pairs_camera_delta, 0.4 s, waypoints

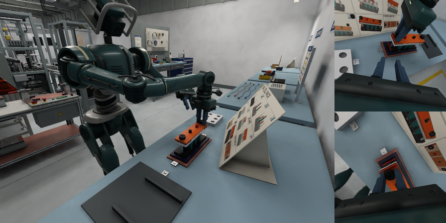R 164 48 740, 0 92 39, 60 31 -74, 24. L 129 -24 857, 22 85 -49, -89 -3 -45, 28. Base. Camera 428, 1 -92 -38

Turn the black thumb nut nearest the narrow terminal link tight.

R: position x=+0 y=+0 z=+0 rotation rx=-0.2 ry=+47.3 rz=+19.9 grip=-10 | L: position x=+0 y=+0 z=+0 | base forward=+0 left=+0 turn_left=+0.0
